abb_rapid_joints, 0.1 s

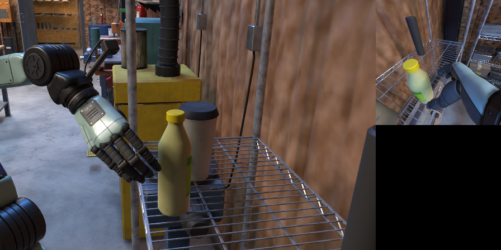R joints 42 -35 7 111 -1 51 59, 318 -163 127, 62 10 -78, 16 -99 0, 84, tips 15 -2 125, 21 97 126, 4 97 125, -12 97 122, -27 94 107. Camera 265 -751 404, 21 92 -34, 98 -21 3
MoveAbsJ [42.3,-34.5,6.5,111.4,-1.1,51.4,59.3], vmax, fine, tool0;
g_MoveTo 83.9;
Set_thumb [15.2,-1.9,125.1];
Set_index [21.2,97.0,125.9];
Set_middle [3.6,96.9,125.5];
Set_ring [-12.5,97.4,121.6];
Set_little [-26.9,93.7,107.4];

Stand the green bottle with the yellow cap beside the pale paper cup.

MoveAbsJ [44.7,-30.4,13.2,111.7,-2.4,46.8,65.0], vmax, fine, tool0;
g_MoveTo 74.3;
Set_thumb [15.1,7.3,126.0];
Set_index [21.2,93.1,126.4];
Set_middle [3.6,93.9,125.5];
Set_ring [-12.6,97.5,121.7];
Set_little [-27.7,97.0,105.7];
